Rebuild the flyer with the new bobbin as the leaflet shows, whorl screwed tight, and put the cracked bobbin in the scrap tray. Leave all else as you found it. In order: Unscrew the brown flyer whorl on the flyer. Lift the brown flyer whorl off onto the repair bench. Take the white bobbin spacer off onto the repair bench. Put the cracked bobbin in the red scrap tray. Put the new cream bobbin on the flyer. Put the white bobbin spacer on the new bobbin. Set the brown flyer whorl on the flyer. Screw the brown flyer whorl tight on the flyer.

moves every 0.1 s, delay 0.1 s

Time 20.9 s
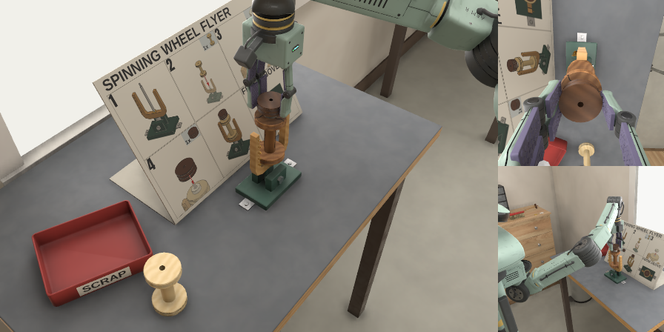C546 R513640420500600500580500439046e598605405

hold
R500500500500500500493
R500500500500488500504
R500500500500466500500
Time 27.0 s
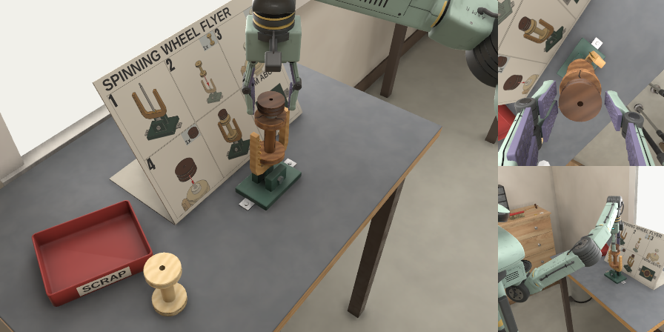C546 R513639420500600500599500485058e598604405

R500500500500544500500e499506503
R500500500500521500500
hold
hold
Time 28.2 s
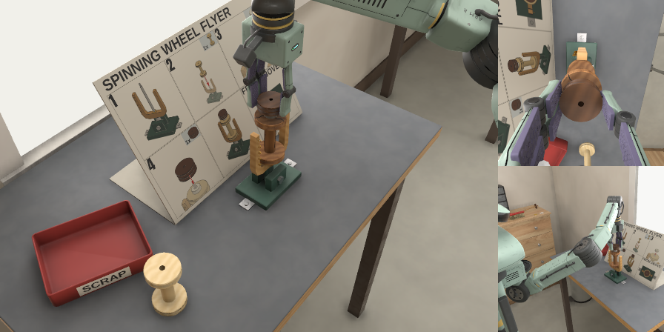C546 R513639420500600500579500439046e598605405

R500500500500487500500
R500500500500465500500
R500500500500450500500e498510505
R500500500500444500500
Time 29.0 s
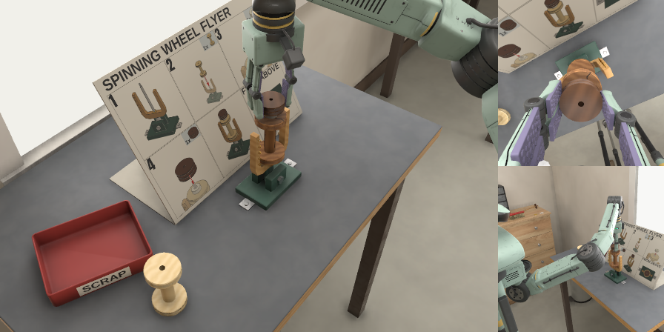C546 R513639420500600500588500548046e596612408

R500500500500443500500e496509503
R500500500500442500500e499502501
R500500500500443500500e502496499
R500500500500443500500
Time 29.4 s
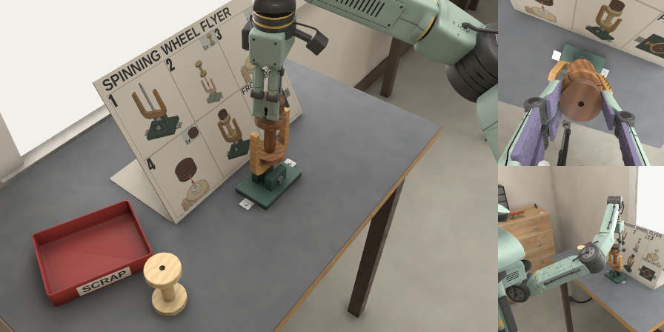C546 R513639420500600500523500597046e595614409

R500500500500444500500e499503501
R500500500500444500500e502495498
R500500500500443500500e502496498
R500500500500444500500
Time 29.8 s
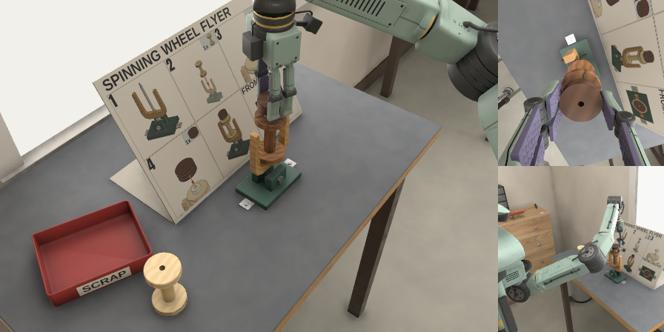C546 R513639420500600500444500583046e595614409

R500500500500442500500e499503501
R500500500500442500500e502496499
R500500500501444500500
R500500500501443500500e499503501
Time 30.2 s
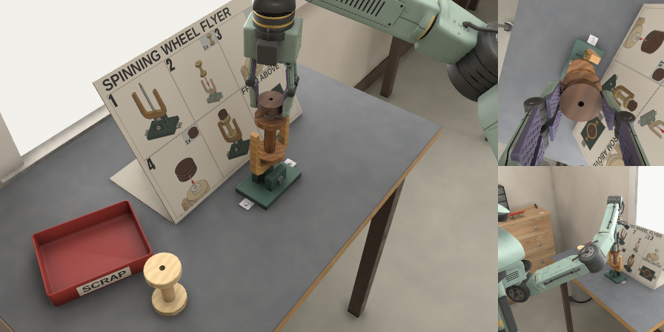C546 R513639420500600500401500514046e595614409

R500500500500444500500e503495498
R500500500500444500500
R500500500500444500500e499503501
R500500500500443500500
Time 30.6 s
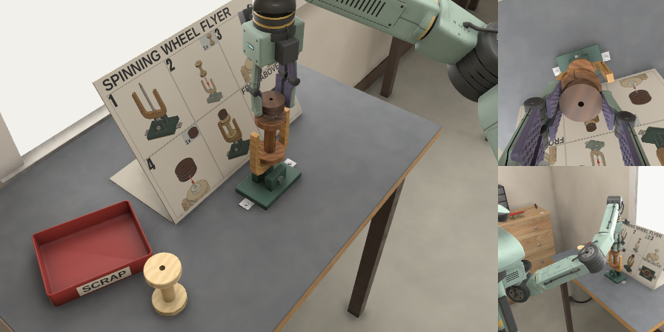C546 R513639420500600500423500436046e595614409

R500500500500457500500
R500500500500478500500
hold
hold
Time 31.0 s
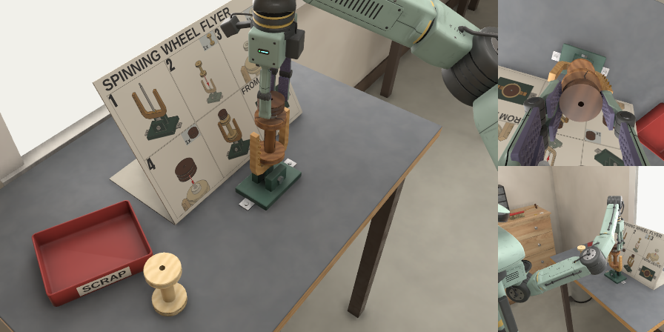C546 R513639420500600500463500407046e594617409

R500500500500500500512
hold
hold
hold
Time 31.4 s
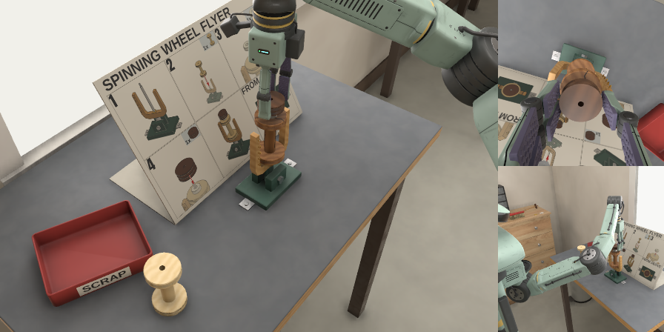C546 R513639420500600500464500407054e594617409

R501500500500504500500
R500500500500523500500e502493498
R500500500500544500500
R500499500500554500500e503490497
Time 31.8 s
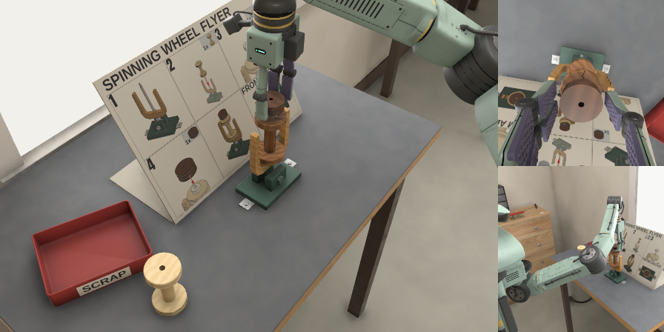C546 R513639420500600500443500418058e595616409

R500500500500555500500
R500500500500557500500e504489496
R500500500500557500500
R500499500500556500500e503490496
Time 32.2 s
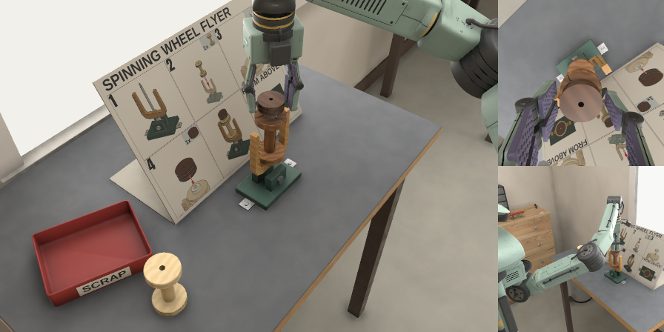C546 R513639420500600500401500485058e596612408

R500500500500557500500
R500500500500556500500e504489495
R500500500500557501500
R500500500500556501500e504488494
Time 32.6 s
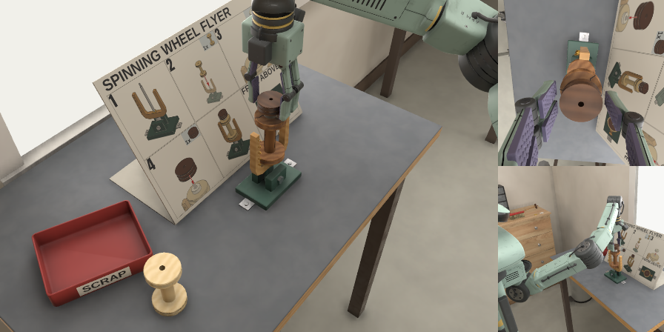C546 R513639420500600500422500563058e597608406

R500500500500557500500
R500499500500556500500e500498499
R500500500500556500500
R500501500500556500500e500503502
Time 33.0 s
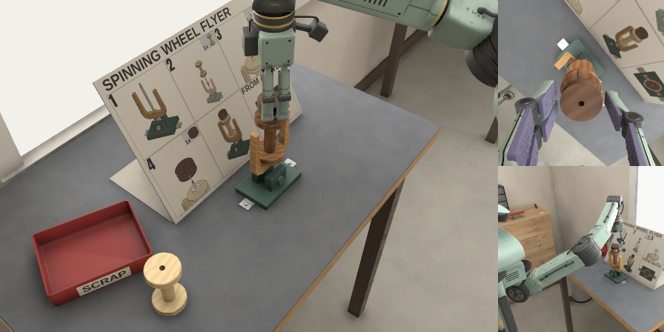C546 R513639420500600500495500600058e598604404

R500500500500556500500
R500500499500557500500
R500500500500556500500e501500499
R500500500500556501500
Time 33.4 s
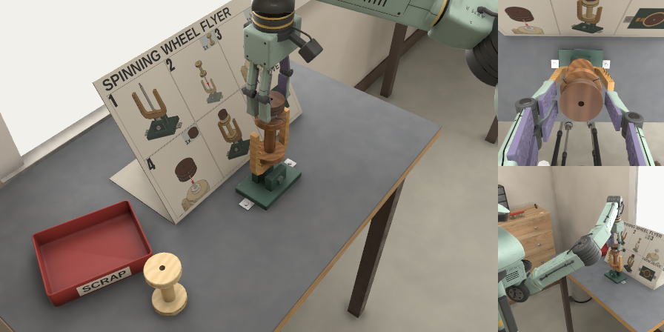C546 R513639420500600500571499571058e598604404

R500500500500556501500e500503502
R500499500500557500500
R500500500500556500500e499502501
R500500500500557500500
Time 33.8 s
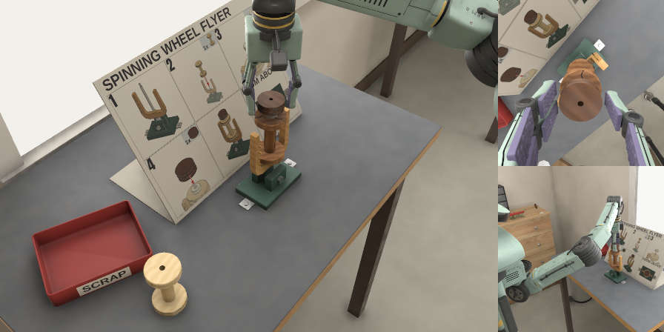C546 R513639420500600500600500497058e598604405

R500501500500553500500
R500500500500534500500
hold
hold
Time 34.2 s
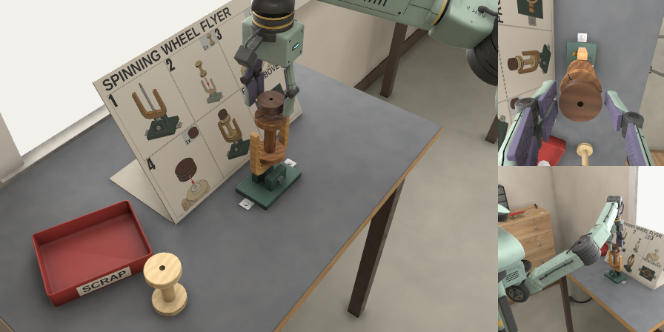C546 R513639420500600500580500440058e598603404

R500500500500500500483
hold
hold
hold
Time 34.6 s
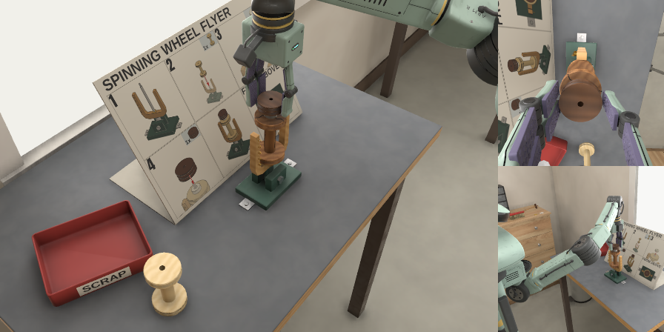C546 R513639420500600500579500439048e598603404

hold
hold
R500500500500496501493
R500500500500477500504
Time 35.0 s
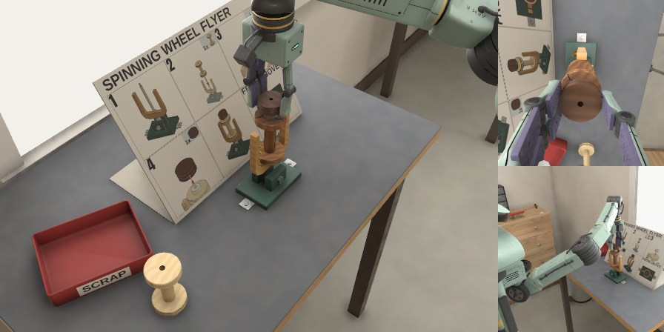C546 R513639420500600500580500440046e598603404

R500499500500456500500e498510505
R500499500500446500500
R500499500500443500500e497511505
R500499500500444500500
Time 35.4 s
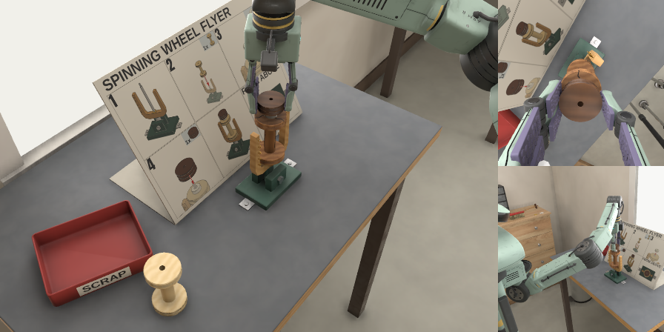C546 R513639420500600500600500498046e597607406

R500499500500443500500e496509504
R500499500500442500500
R500499500500442500500e496508503
R500499500500444499500
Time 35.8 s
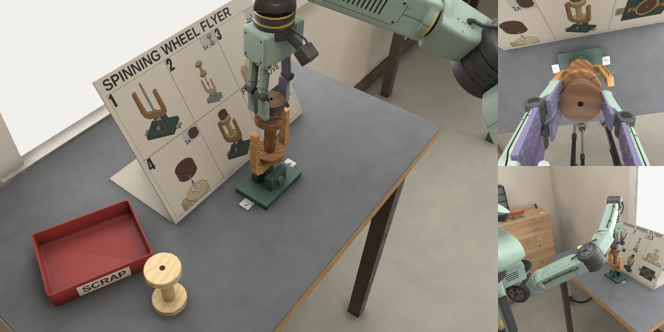C546 R513639420500600500568500574046e596612408

R500499499500444500500e496508503
R500499499500444500500e498503501
R500499499500444500500e501495498
R500499499500444499500
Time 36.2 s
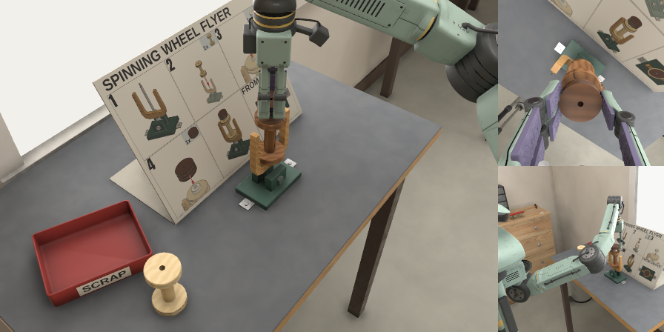C546 R513639420500600500491500600046e595615409

R500499499500444500500e498503501
R500498499500443500500e501495499
R500498499500443500500e502495498
R501498499500443500500
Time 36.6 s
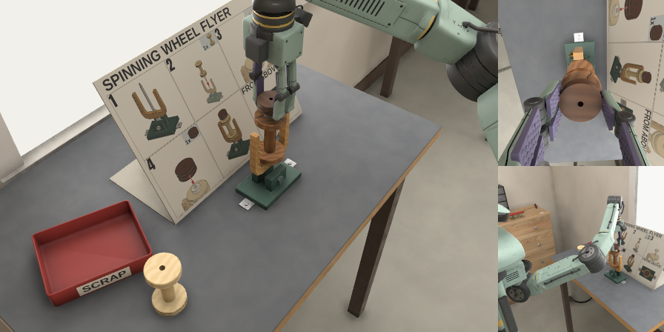C546 R513639420500600500420500561046e595614409

R501498499500444500500e498503501
R501498499500443500500e501495499
R501498499500443500500e501496499
R501498499500443500500
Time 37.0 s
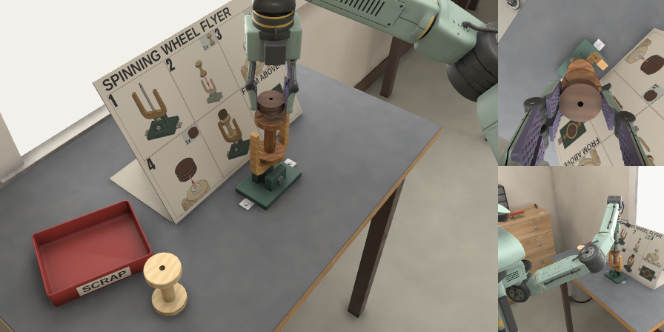C546 R513639420500600500402500483046e595614409

R501498499500443500500e499500500
R501498500500443500500e501495498
R501498500500447500500
R501498500500467500500e499501500
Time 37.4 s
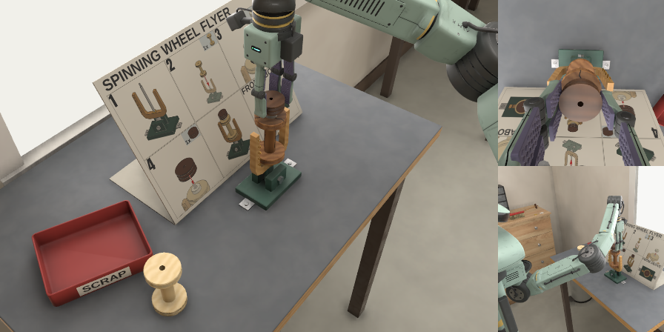C546 R513639420500600500447500416046e595614409

hold
R500500500500498500500
hold
hold
R500492500
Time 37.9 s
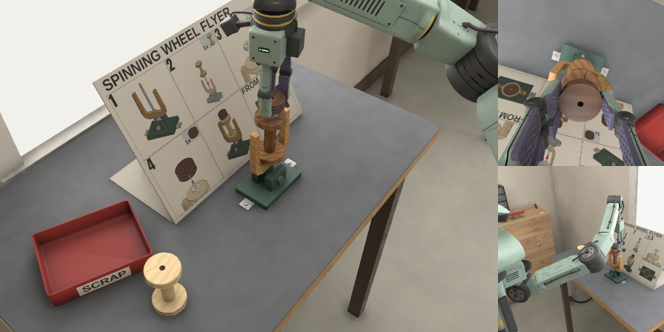C546 R513638420500600500464500407046e595614409

R502484498500501500500
R507483493501504500500
R513488488501508500500
R520494482500513500500e521494502
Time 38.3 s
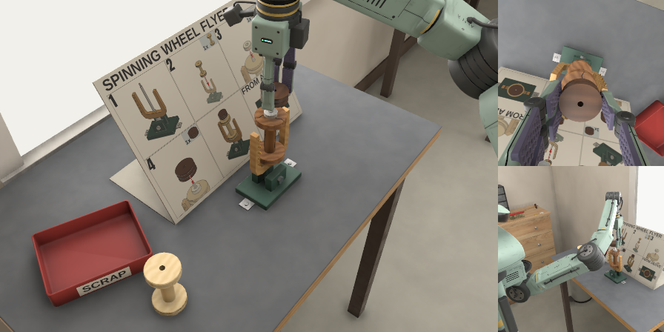C546 R515633418500600501460500408046e595612408

R525498476499516500500e527495503
R527501474499517499500e529496502
R525504476499518499500e527497501
R520511481499519500500e524499501
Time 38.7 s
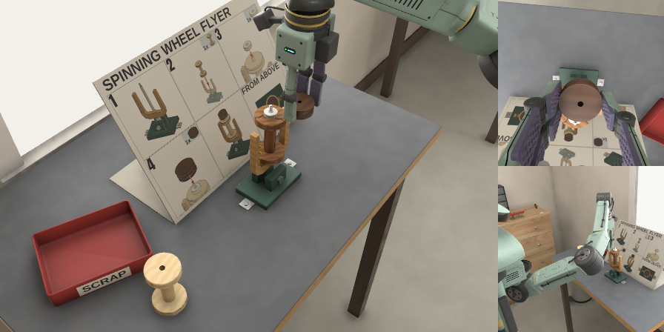C546 R525632408500600501440501420046e606610409

R516518484499519500500
R512523488499518500500
R510527491499518500500
R507529494499518500500e514506502
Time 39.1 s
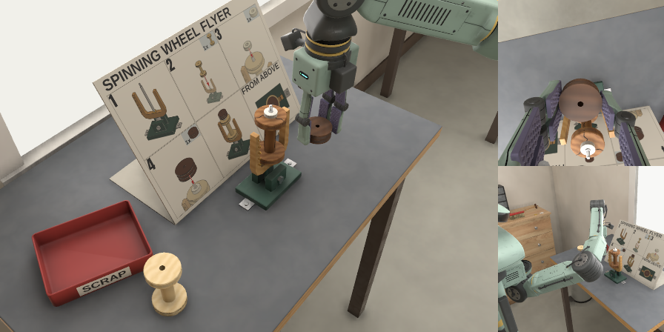C546 R532640402500600501421500439046e615611409

R505532495499518500500e513506502
R504534496500518500500e511507502
R504536497500518500500e509509503
R503536498500518500500e508509503
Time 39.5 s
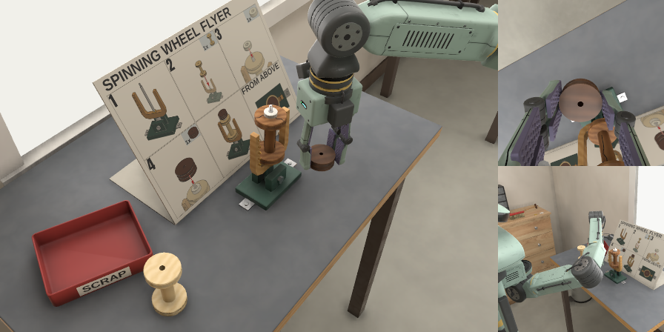C546 R534655399500600500407500463046e621614410

R501537498500518500500e506509503
R501538499500518500500e505510503
R501539500500519500500e504512504
R500538500500518501500e502510503
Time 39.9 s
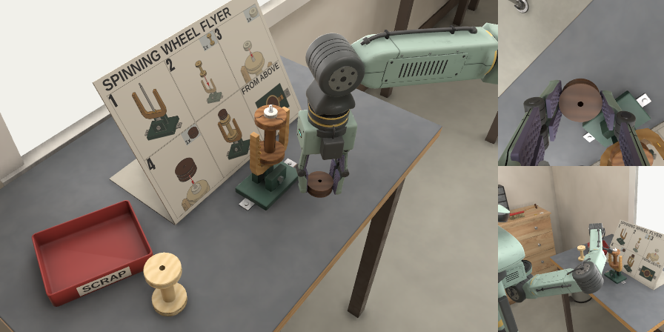C546 R535671399500600500401501489046e623618412

R500535500500516501500e502510503
R500528500500512500500e501509503
R500518500500508500500e500506502
R500514500e500504501
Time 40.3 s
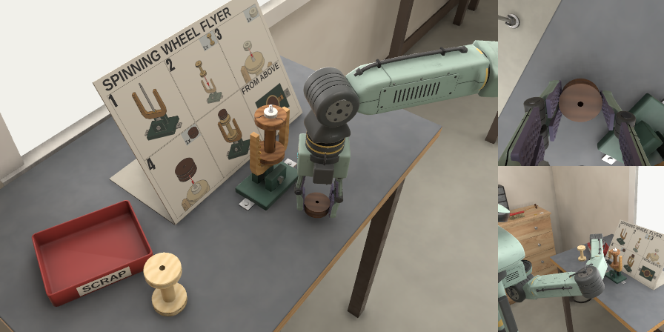C546 R535684399500600500400500510046e624622413

R500510500
R500506500500500500500
hold
hold
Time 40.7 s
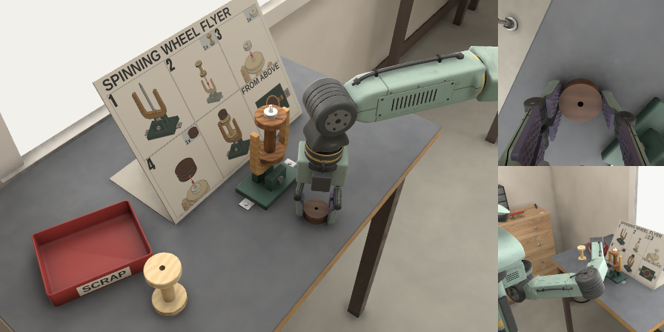C546 R535688399500600500401500513046e624624414

hold
R500499500500500500520
hold
R500500500
hold
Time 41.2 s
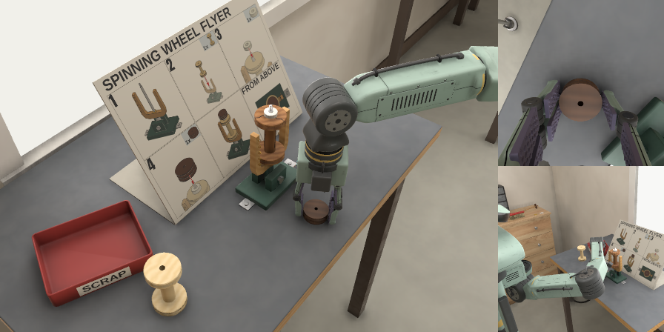C546 R535688399500600500401500512052e624624413

hold
hold
hold
hold
R500490500
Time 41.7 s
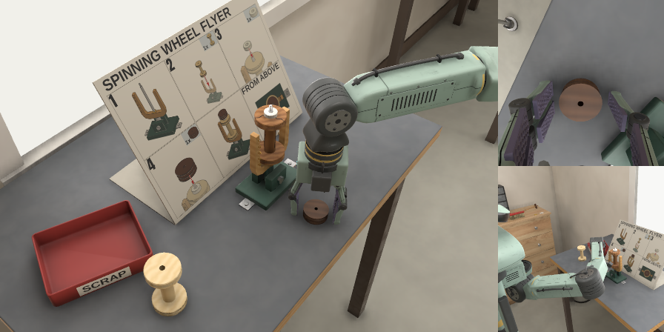C546 R535688399500600500401500512066e624624414

R500478500
R500465500500499500500e501484495
R500456500e500479493
R500451500500499500500e499478492
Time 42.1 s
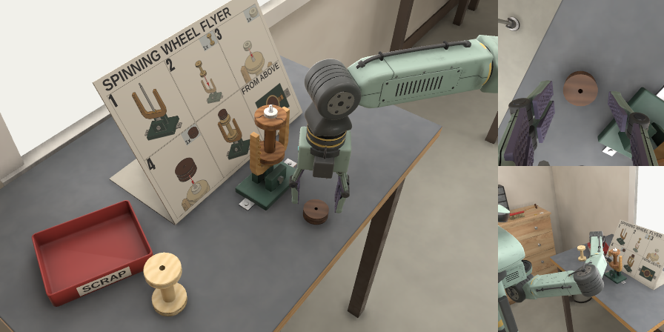C546 R534677399500600500401500512066e624620412

R499450501500499500500e497479492
R498449502500499500500e495479492
R497448503500498500474e492479491
R495448505e489480491
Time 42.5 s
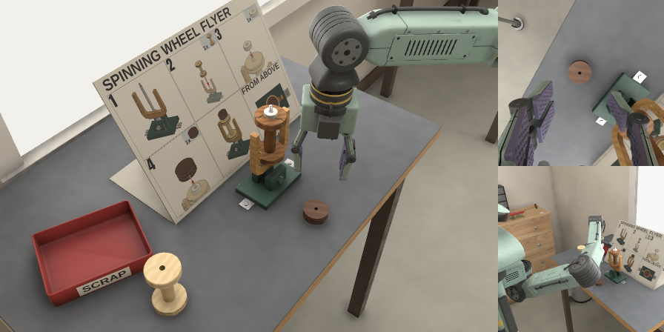C546 R534655399499600500401499510066e623611409

R492452507500499499500e485481491
R488457512500499499500e480483492
R483467516500498500500e477489494
R478481521e474495497
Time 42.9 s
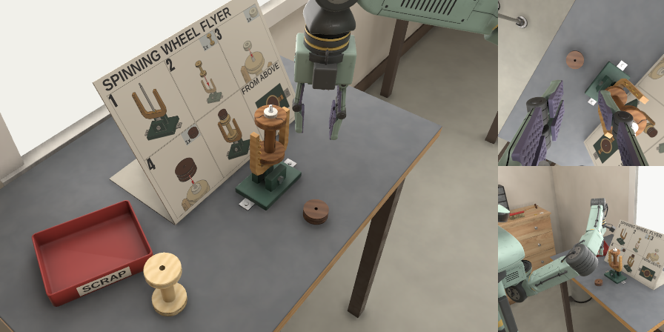C546 R530635403500600500400500508040e617603405

R474493525e470500499
R471501528500499500500e467504500
R470504530e465506500
R475509524e473507500
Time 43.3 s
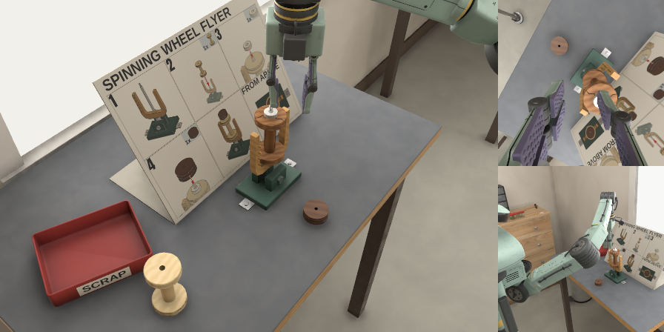C546 R519632414500600499400500506040e605602404

R484514515501500500500
R493518508
R498520503
R500517501
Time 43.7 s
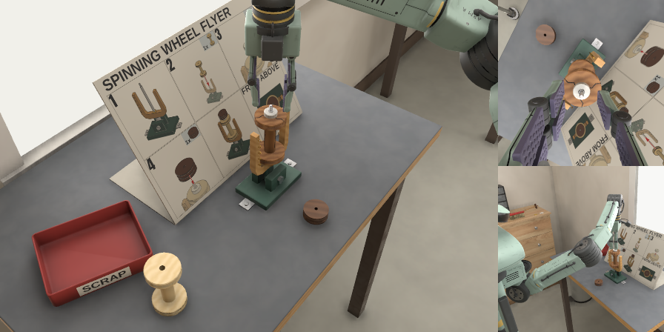C546 R513638420500600499400500506040e597606405

R500512500
R499506500
R500503500
hold
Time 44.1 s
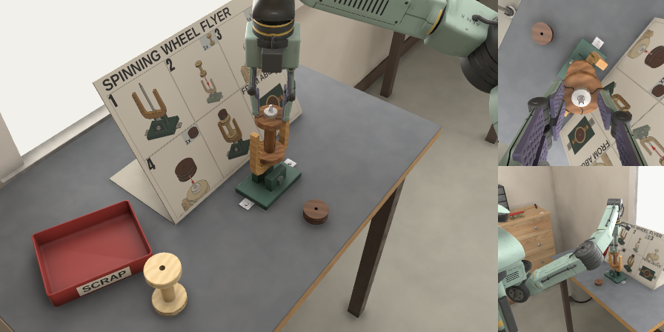C546 R513642420500600500400500506040e598609407

hold
R500500500500500500476
hold
hold
hold
